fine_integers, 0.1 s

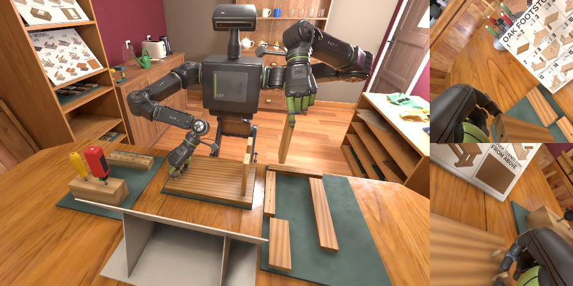R 472 -139 810, 2 -20 -98, 88 -46 11, 6, tips 18 31 106, 18 61 108, 7 44 67, -10 42 59, -22 41 54. L 481 248 1129, -1 14 -99, -100 -1 1, 37, tips 15 -11 124, 15 -82 126, 6 -44 66, -10 -42 59, -21 -40 53. Base. Camera 1055 164 1397, -81 -20 -56, -24 97 0
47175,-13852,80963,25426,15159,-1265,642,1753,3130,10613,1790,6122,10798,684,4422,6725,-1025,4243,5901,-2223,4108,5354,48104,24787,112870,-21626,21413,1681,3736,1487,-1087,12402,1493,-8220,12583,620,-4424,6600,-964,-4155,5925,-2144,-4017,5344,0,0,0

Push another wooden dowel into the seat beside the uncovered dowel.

47224,-13833,80992,25426,15152,-1245,610,1755,3229,10635,1776,6212,10804,584,4422,7325,-1025,4143,6301,-2134,3978,5605,48122,24800,112892,-21626,21415,1683,2218,1521,-1608,12389,1525,-7684,12568,622,-4432,6600,-977,-4098,5973,-2119,-4019,5333,-6,-5,-1
